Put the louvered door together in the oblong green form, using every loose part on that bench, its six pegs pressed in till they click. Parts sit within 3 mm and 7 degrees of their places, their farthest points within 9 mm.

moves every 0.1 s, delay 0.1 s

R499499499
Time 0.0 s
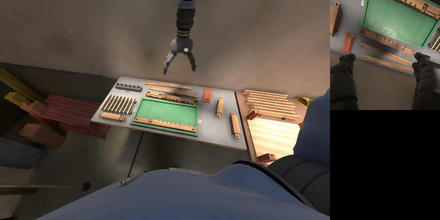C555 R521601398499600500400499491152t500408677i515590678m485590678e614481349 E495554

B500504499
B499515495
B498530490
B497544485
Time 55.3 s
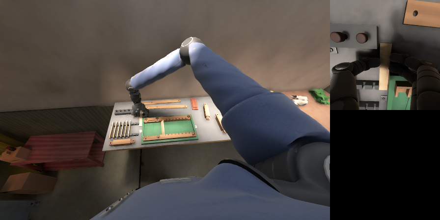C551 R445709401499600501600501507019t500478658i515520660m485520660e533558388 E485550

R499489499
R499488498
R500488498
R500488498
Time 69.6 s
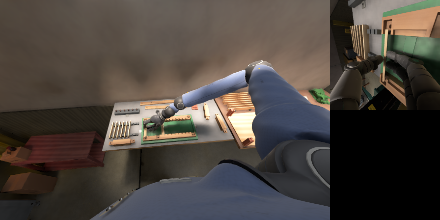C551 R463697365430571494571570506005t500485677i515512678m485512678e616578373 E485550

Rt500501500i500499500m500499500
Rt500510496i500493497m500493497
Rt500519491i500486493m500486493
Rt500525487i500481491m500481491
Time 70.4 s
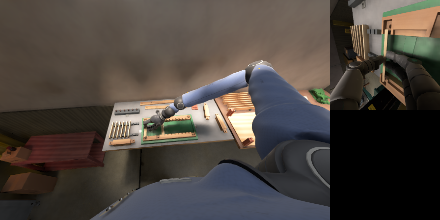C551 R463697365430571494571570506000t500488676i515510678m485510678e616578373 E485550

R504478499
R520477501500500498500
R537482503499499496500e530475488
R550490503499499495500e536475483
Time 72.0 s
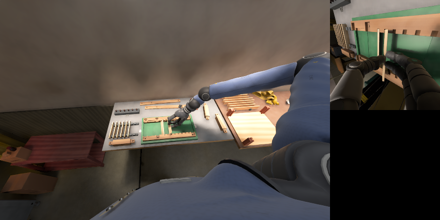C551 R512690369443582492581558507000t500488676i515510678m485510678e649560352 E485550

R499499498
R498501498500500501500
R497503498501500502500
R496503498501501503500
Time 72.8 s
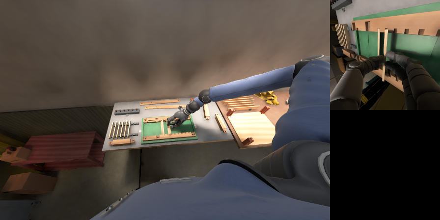C551 R510692369440579493579561507000t500488676i515510678m485510678e649562352 E485550

R497501501498500500500
R497501502e496498504
R498501502
R498500500501500500500
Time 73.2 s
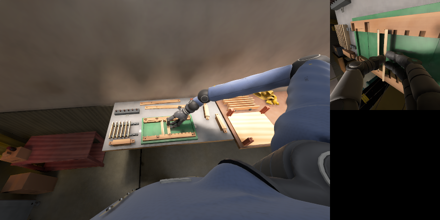C551 R509693370440579492579561506000t500488676i515510678m485510678e648562353 E485550

R499501498
R499501498502500500500
R498502497502500500500
R497502497502501500500
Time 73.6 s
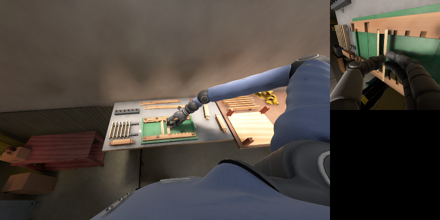C551 R509694370440579493579561507000t500488676i515510678m485510678e647562353 E485550

R496502497
R495503497501501500500
R495503498
R495503498501501500500
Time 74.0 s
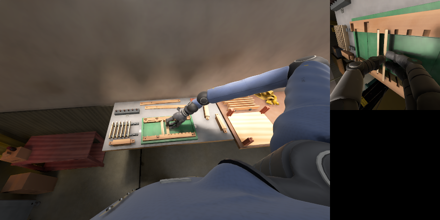C551 R507696369439579495579561507000t500488676i515510678m485510678e647564354 E485550

R495503498
R495504497501500500500
R496503498501500500500
R496503498
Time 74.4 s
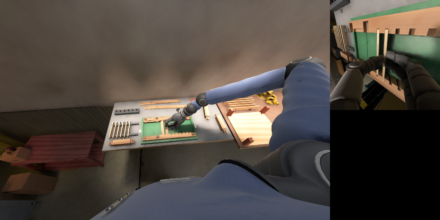C551 R506698369439579496579561507000t500488676i515510678m485510678e645565355 E485550

R495503498
R495503498
hold
hold
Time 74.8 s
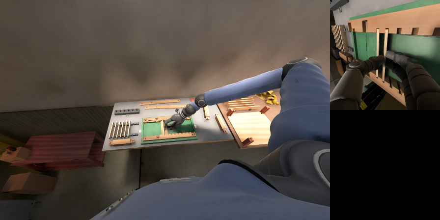C551 R504699369439579496579561507000t500488676i515510678m485510678e644567356 E485550

R499499499t500518492i500484493m500484493
Rt500507497i500494497m500494497
R499498499t500499500i500501500m500501500
R500498499t500498500i500502500m500502500
R501497499t500497500i500503500m500503500
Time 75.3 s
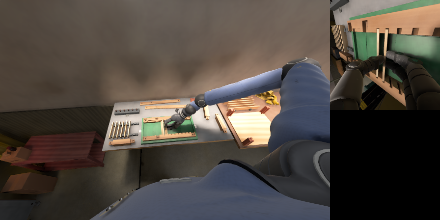C551 R504699369439579496579561507003t500486676i515512678m485512678e644567356 E485550

R504494499t500497500i500503500m500503500
R508488500
R509484500i500503500m500503500
R502479499501500498500
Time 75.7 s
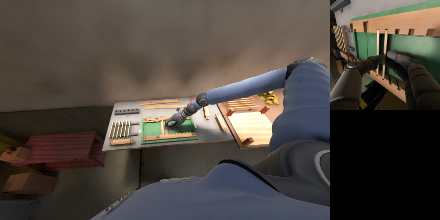C551 R507696369439579496579561507010t500483676i515515678m485515678e646565354 E485550

R489477499501500496500e492484509
R469483498500500493500
R452492499500500490500t500499500
R444498498501500488500e440511542
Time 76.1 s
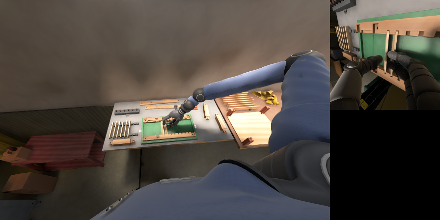C551 R499689369445583497583555507012t500482676i515517678m485517678e641560359 E485550

R443498498501500488500e442525535
R448498496501500489500e441526530
R450497496501500490500e433511531
R449497497501500490500e425497532
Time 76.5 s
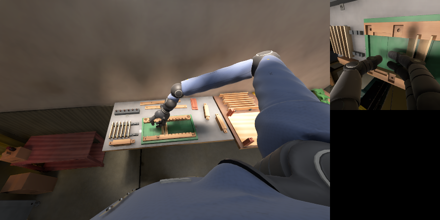C551 R478689368458591497591542508012t500482676i515517678m485517678e617567374 E485550

R448498497501500490500
R448498497502500490500
R449498497502500489500
R449498497501500489500
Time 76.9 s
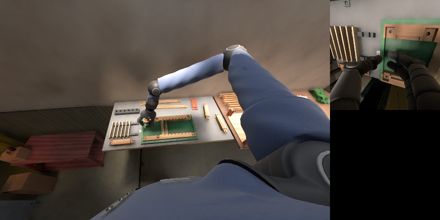C551 R458689367471596498595529509012t500482676i515517678m485517678e585565386 E485550

R448497497501500489500
R449498497501501490500e418492502
R449499497502501490500
R456502497502500491500
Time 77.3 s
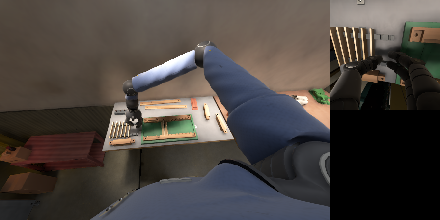C551 R437689367486599499599514508012t500482676i515517678m485517678e550563389 E485550

R470507497501500494500
R485509498501500497500
R496506499
R499501499
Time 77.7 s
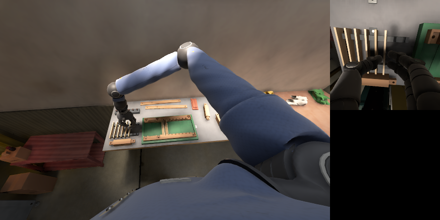C551 R427692367494600500599506509012t500482676i515517678m485517678e530563387 E485550

R500499499500500500500
hold
hold
hold
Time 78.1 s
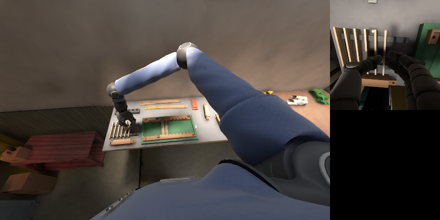C551 R426693367494600500599506509012t500482676i515517678m485517678e528563387 E485550

R499504498
R499509498
R499511498
R499509499
